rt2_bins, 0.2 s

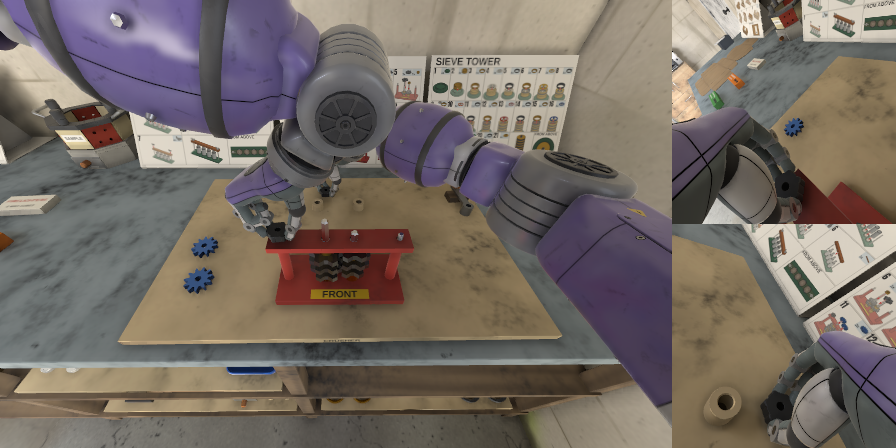R 685 22 32, 0 0 -100, 74 67 0, 19, tips 14 31 123, 24 67 125, 5 63 123, -10 41 61. L 429 85 154, 0 -1 -100, -32 -95 0, 24, tips 14 -28 124, 23 -67 125, 6 -67 125, -10 -43 55. Base. Head 0 45. Camera 186 0 407, 71 0 -71, 0 -100 0

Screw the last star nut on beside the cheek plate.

0 128 128 140 128 128 128 243 127 122 131 128 129 129 128 131 129 128 128 126 128 128 128 128 128 128 231 128 128 128 128 128 128 128 128 128 128 128 128 128 128 128 128 128
